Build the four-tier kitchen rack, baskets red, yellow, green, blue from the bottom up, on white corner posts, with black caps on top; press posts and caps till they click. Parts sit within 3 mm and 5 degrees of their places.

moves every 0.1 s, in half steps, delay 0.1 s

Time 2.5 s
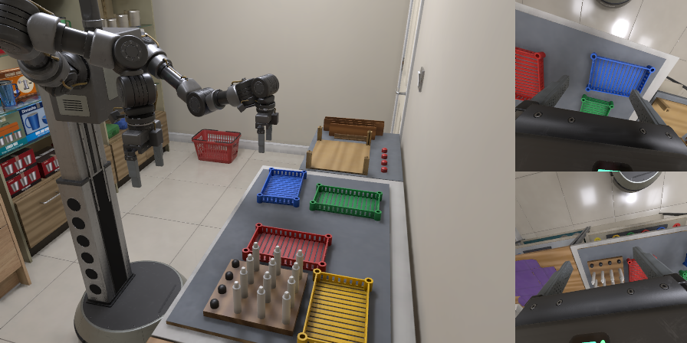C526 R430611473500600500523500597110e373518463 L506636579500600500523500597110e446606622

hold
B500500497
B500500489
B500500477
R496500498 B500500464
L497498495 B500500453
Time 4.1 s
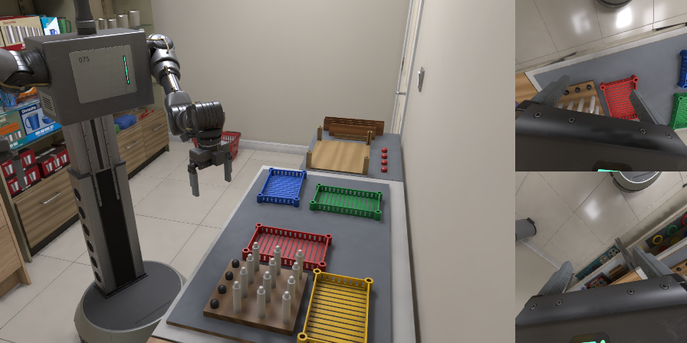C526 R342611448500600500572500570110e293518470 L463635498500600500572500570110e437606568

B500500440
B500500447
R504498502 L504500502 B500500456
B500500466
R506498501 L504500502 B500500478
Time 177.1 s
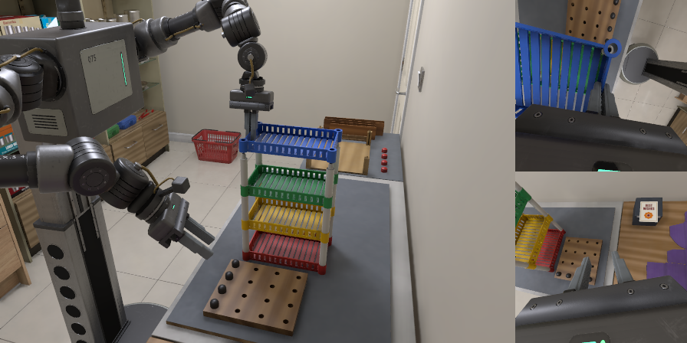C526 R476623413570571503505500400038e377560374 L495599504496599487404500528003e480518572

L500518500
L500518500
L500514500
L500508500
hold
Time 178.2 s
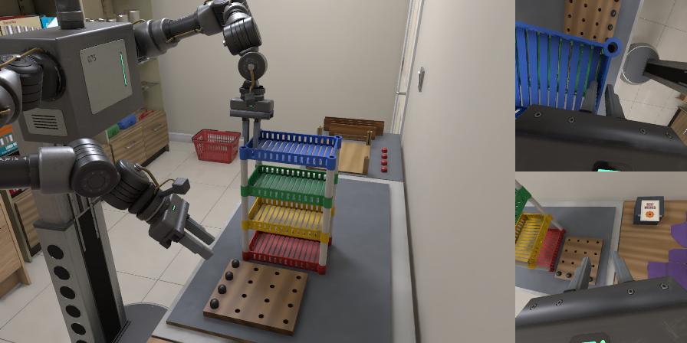C526 R476624415570571504505500400038e378561374 L495605504496599487404500528023e481522571

R502568568502488499500 L499454503
R501574574502486499500 L502444511499498498500e487458513
R502578578500482500500 L507456532496492498500
R503578580499482498500 L512476554491484497500
R504578582500482500500 L519494579488474496500
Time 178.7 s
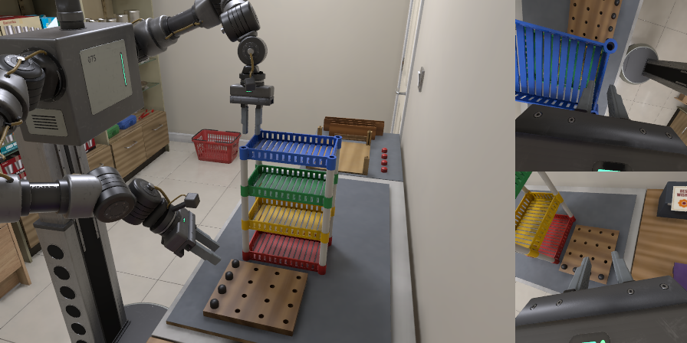C526 R477642431569571512517500401038e386573378 L495595506497599486403501526024e479514575

R504578582500482500500 L524502597484468494500
R504576582500482500500e538558535 L526510603484468494500
R500578579500484500500e538558539 L524516600487472494500
R502572571500486500500 L516518578489478495500
R501566562500488500500 L512516557491482497500
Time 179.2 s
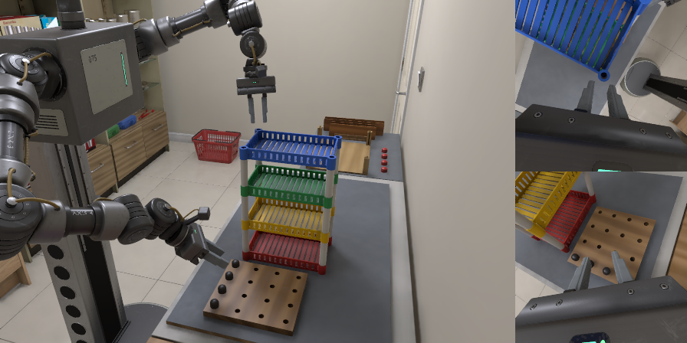C526 R478662452567571522532500405038e396589386 L501595530507596474400508500024e482518606

R500546543502492499500 L510514544491480497500
R501528526500496500500 L513514542489476495500
R501512512500498500500 L513518549487470494500
L515520555484466494500
L517522561483466492500
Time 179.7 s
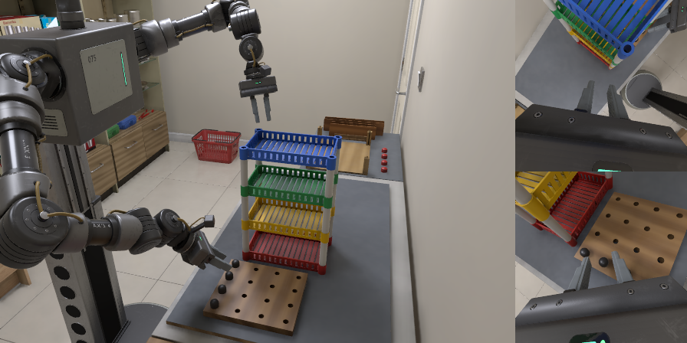C526 R478673462565571527538500408038e400598393 L504600543517593467403511479024e480525625

L515524562483466492500e474534576
R500500500 L516526564484466494500e470534573
L517528565484466494500e465536574
L520528569483466492500
L518530574483466492500
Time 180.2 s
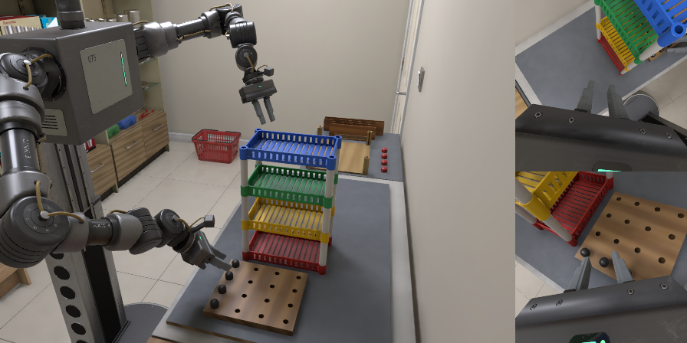C526 R478673462565571527538500408038e400598393 L509606559534586462415511449024e473534644

L519532579483466492500
L520534580483466492500
L521536582486466493500
L521536585486466493500
L521536585486468493500
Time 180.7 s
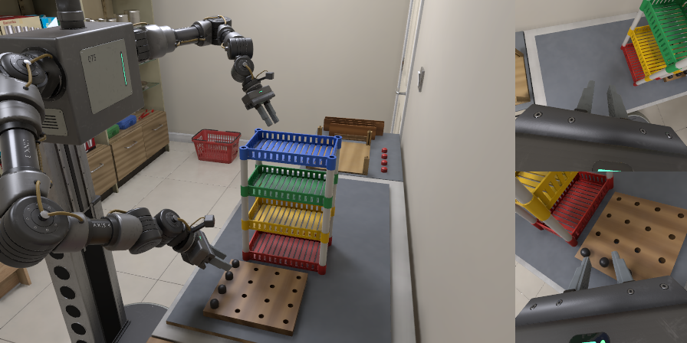C526 R478673462565571527538500408038e400598393 L514615579551577463435506424024e459546663

L518534581486472493500
L515526562489480495500
L510516539493488497500
L504508517
hold
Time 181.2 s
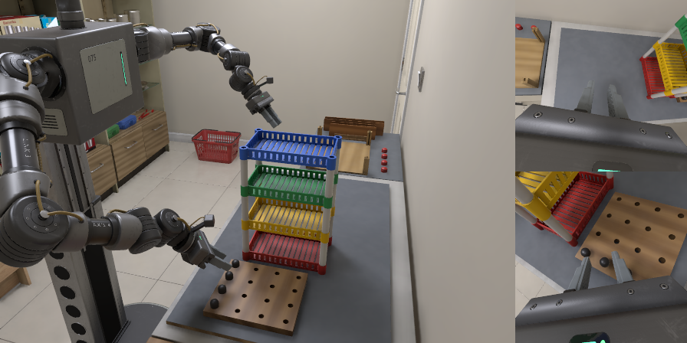C526 R478673462565571527538500408038e400598393 L518622597562571467453500412024e446553673

hold
hold
hold
R502508503
R507520503
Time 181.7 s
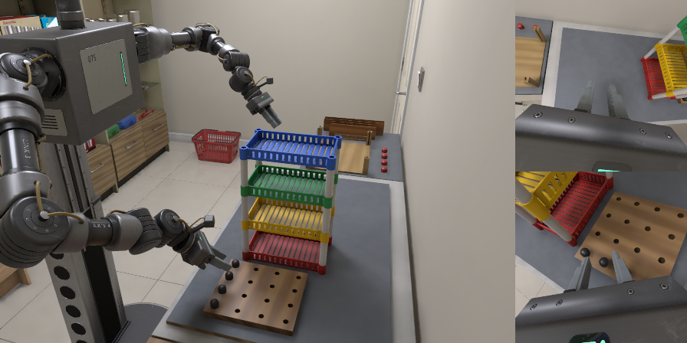C526 R478673462565571527538500408038e400598393 L518622597563571467453500411024e446554674

R512536504
R512544504
R508542504
R504530502499500498500
hold
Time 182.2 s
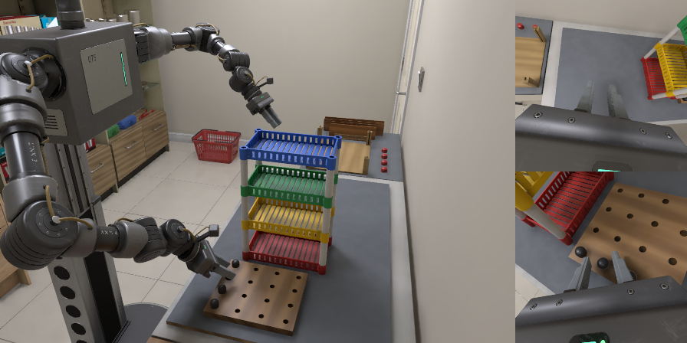C526 R480681463565571527538500408038e401602397 L518623597563571467453500412024e446554674

L500498500
hold
R502500499500500500462
hold
R500500500
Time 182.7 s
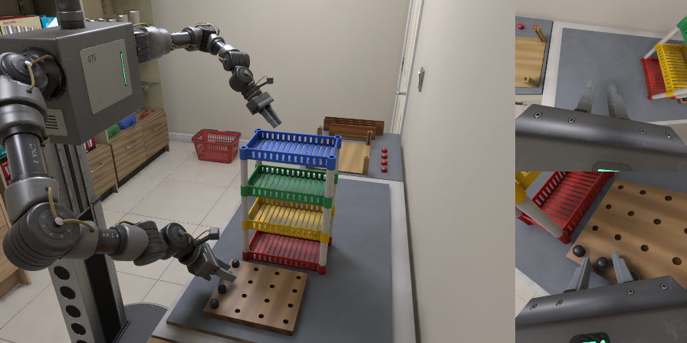C526 R480683463565571527538500408038e401604398 L518622597563571467453500412024e446554674

hold
hold
hold
R500498500
R500486500
R500470500
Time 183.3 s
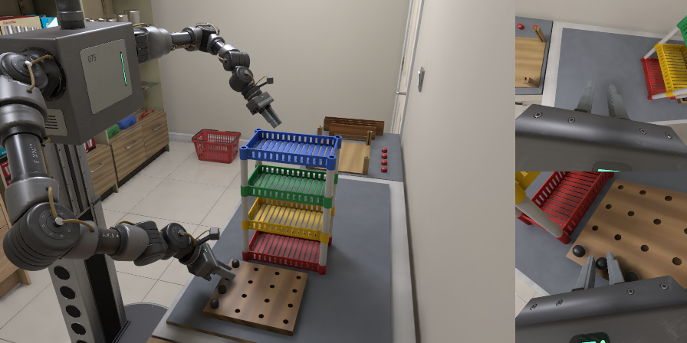C526 R480683463565571527539500408021e401604398 L518622597563571467453500412024e446554674

R498448501
R499430506500498500500
R497412521500492500500
R495402535500486500500
R493394543500482500500e534440482
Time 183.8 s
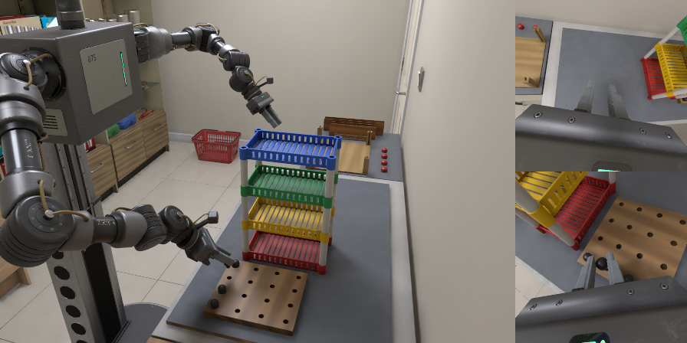C526 R480669465565571528540500409021e402597393 L518622597563571467453500412024e446554674

R492394546501480502500e542436487 Le502494499
R490390550501478502500
R490392550501476502500 L500500500
R490392550500474500500
R490390550498474501500
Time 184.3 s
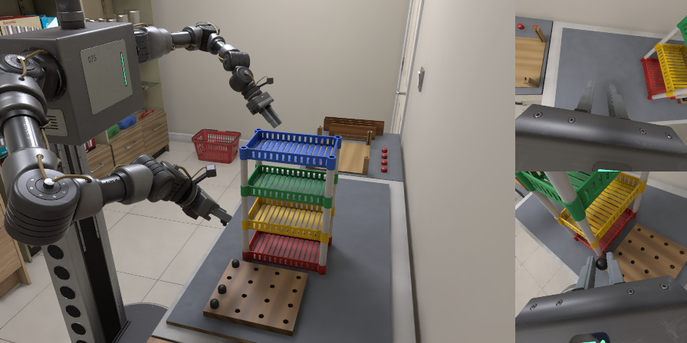C526 R478641477559570539556500417021e411582390 L518622597563571467453500412024e446553673

R492392549498474501500
R493390550501474502500e552412516
R494392552501472502500e547410517
R496392555500468500500
R504396560500466500500
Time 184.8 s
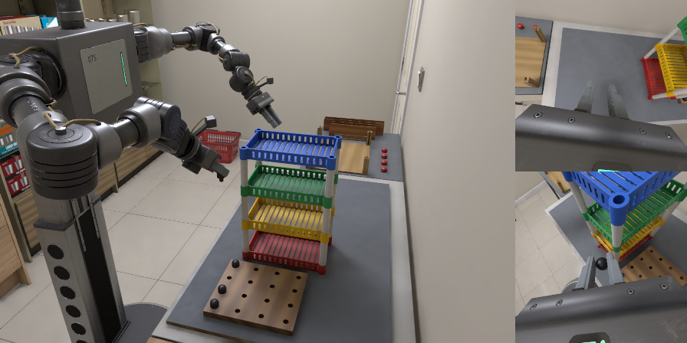C526 R476613489548571552573500432021e424561393 L518622597563571467453500412024e446553673

R513402563500466500500
R529412572500468500500
R546428575500474500500
R564454578500478500500
R578476577500480500500
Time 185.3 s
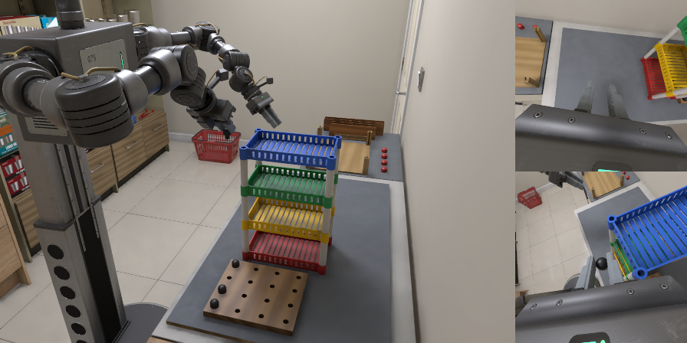C526 R481590506532571563589500455021e437545405 L518622597563571467453500411024e446553673

R579492572500482500500
R572500560502486499500e543490572
R551508540502490499500e530498555
R530512523e517502532
R512508507e506502513
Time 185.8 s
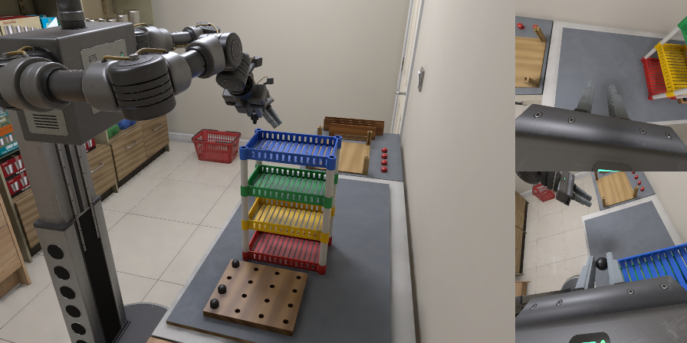C526 R499587523522571567595500469021e450542424 L518623598563571467453500411024e446553673

R502502499499500498500e502502503
Re501504502
hold
R500502500
hold
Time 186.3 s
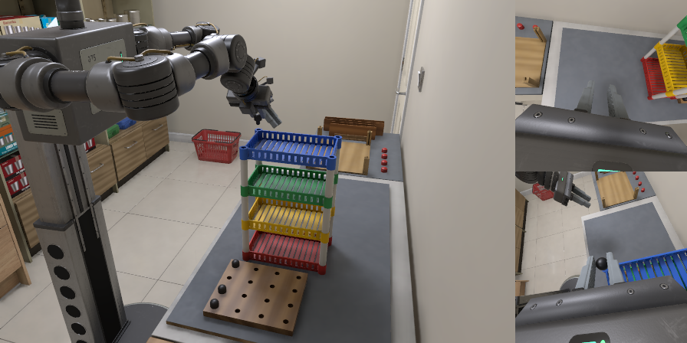C526 R500588524522571567595500470021e451542426 L518622597563571467453500412024e446553673

hold
R500504500
R500510500501500502500
R500520500
R500524500
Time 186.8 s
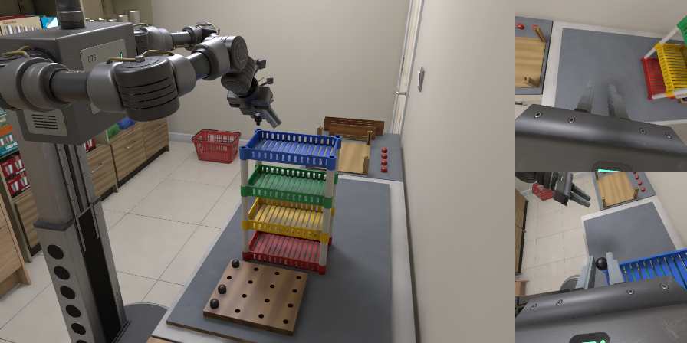C526 R500589524521571567595500470021e451543426 L518622597563571467453500412024e446553673

R502526499
R500524500
R500520500
R500514500
hold
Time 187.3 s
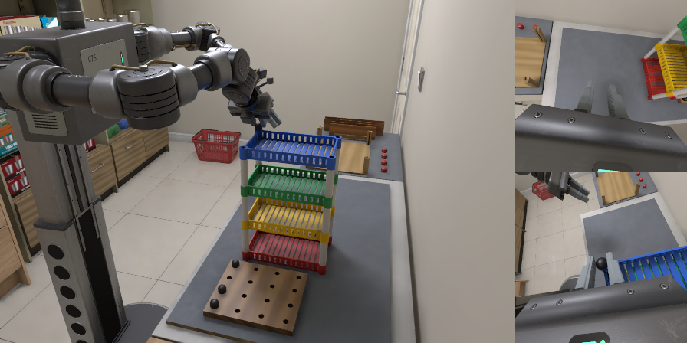C526 R501595524521571567595500470021e451547426 L518622597563571467453500412024e446553673

hold
hold
R499508498498500501510
R499508498498500501506
hold
hold
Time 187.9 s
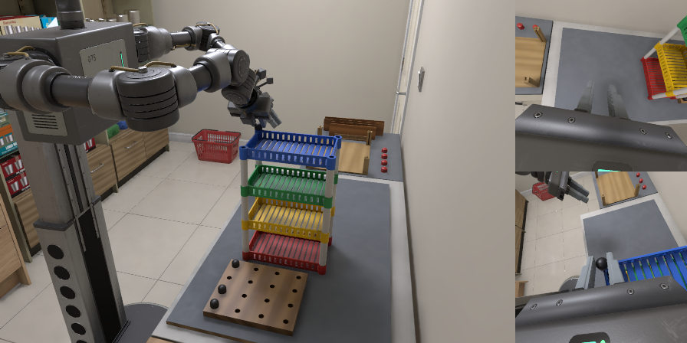C526 R501595524522570568595500470022e451548426 L518622597563571467453500412024e446553673

R502498499
R499488498
R498478497
R498472497
R498474497
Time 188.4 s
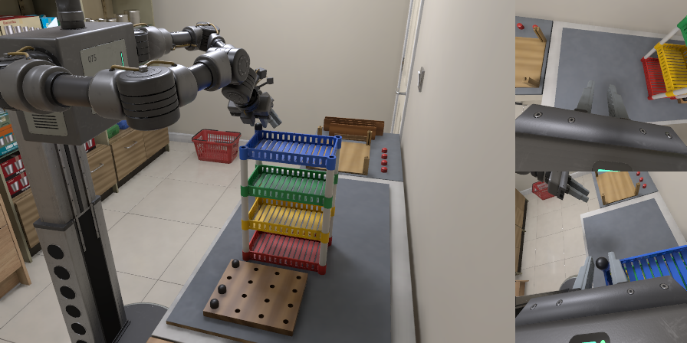C526 R501595524521571567595500470027e451547426 L518622597563571467453500412024e446553673

R498484497
hold
hold
R500500500500500500479
hold
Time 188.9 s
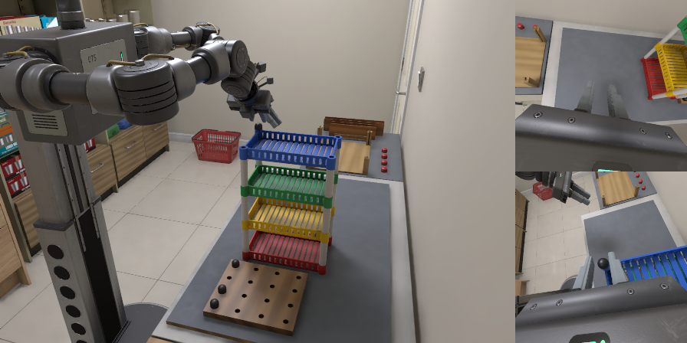C526 R500591523521571567595500470027e451544425 L518622597563571467453500412024e446553673

R500500500
hold
hold
R500508500
R502516499
